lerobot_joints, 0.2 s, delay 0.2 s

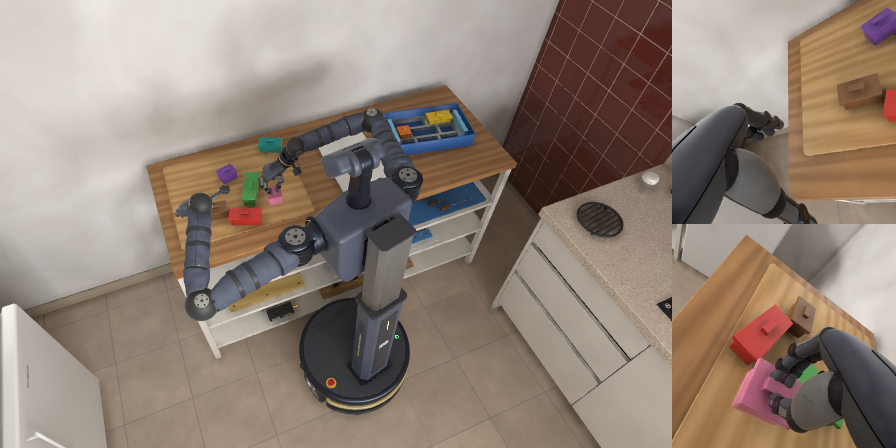R joints 94 21 -98 100 85 -47 13, 484 81 130, 0 1 -100, 34 94 1, 10, tips 15 34 123, 24 59 125, 7 60 124, -9 40 59, -21 39 54. L joints 91 97 -71 127 -102 77 -140, 418 414 242, 0 0 -100, -99 -15 0, 96, tips 15 12 123, 21 -106 124, 4 -106 125, -13 -107 122, -28 -104 102. Torso joints 701. Base. Camera -690 633 1572, 49 -36 -79, -58 -81 1
{"right_j1.pos": 93.8, "right_j2.pos": 20.7, "right_j3.pos": -97.5, "right_j4.pos": 100.4, "right_j5.pos": 84.7, "right_j6.pos": -46.5, "right_j7.pos": 12.8, "right_grip.pos": 11, "right_thumb_x.pos": 14.8, "right_thumb_y.pos": 34.4, "right_thumb_z.pos": 123.2, "right_index_x.pos": 24.3, "right_index_y.pos": 59.4, "right_index_z.pos": 124.5, "right_middle_x.pos": 6.9, "right_middle_y.pos": 59.9, "right_middle_z.pos": 124.3, "right_ring_x.pos": -9.5, "right_ring_y.pos": 40.0, "right_ring_z.pos": 59.2, "right_little_x.pos": -21.0, "right_little_y.pos": 39.4, "right_little_z.pos": 53.7, "left_j1.pos": 91.4, "left_j2.pos": 96.6, "left_j3.pos": -71.2, "left_j4.pos": 127.3, "left_j5.pos": -101.7, "left_j6.pos": 77.4, "left_j7.pos": -139.7, "left_grip.pos": 100, "left_thumb_x.pos": 15.0, "left_thumb_y.pos": 12.0, "left_thumb_z.pos": 123.1, "left_index_x.pos": 21.1, "left_index_y.pos": -105.7, "left_index_z.pos": 124.2, "left_middle_x.pos": 4.0, "left_middle_y.pos": -106.2, "left_middle_z.pos": 125.3, "left_ring_x.pos": -12.6, "left_ring_y.pos": -106.9, "left_ring_z.pos": 121.5, "left_little_x.pos": -28.2, "left_little_y.pos": -104.4, "left_little_z.pos": 102.2, "t1.pos": 701.5, "forward.pos": 0.0, "left.pos": 0.0, "turn_left.pos": 0.0}

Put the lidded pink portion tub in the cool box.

{"right_j1.pos": 98.6, "right_j2.pos": 35.6, "right_j3.pos": -99.2, "right_j4.pos": 113.2, "right_j5.pos": 79.9, "right_j6.pos": -49.0, "right_j7.pos": 25.1, "right_grip.pos": 0, "right_thumb_x.pos": 17.9, "right_thumb_y.pos": 58.1, "right_thumb_z.pos": 113.2, "right_index_x.pos": 21.1, "right_index_y.pos": 47.5, "right_index_z.pos": 120.5, "right_middle_x.pos": 5.7, "right_middle_y.pos": 47.1, "right_middle_z.pos": 118.3, "right_ring_x.pos": -10.4, "right_ring_y.pos": 41.8, "right_ring_z.pos": 56.6, "right_little_x.pos": -21.0, "right_little_y.pos": 40.2, "right_little_z.pos": 52.2, "left_j1.pos": 91.6, "left_j2.pos": 96.5, "left_j3.pos": -70.9, "left_j4.pos": 127.3, "left_j5.pos": -101.4, "left_j6.pos": 77.9, "left_j7.pos": -139.8, "left_grip.pos": 100, "left_thumb_x.pos": 15.0, "left_thumb_y.pos": 12.0, "left_thumb_z.pos": 123.1, "left_index_x.pos": 21.1, "left_index_y.pos": -105.6, "left_index_z.pos": 124.2, "left_middle_x.pos": 4.0, "left_middle_y.pos": -106.2, "left_middle_z.pos": 125.3, "left_ring_x.pos": -12.6, "left_ring_y.pos": -106.9, "left_ring_z.pos": 121.5, "left_little_x.pos": -28.2, "left_little_y.pos": -104.4, "left_little_z.pos": 102.2, "t1.pos": 699.1, "forward.pos": 0.0, "left.pos": 0.0, "turn_left.pos": 0.0}
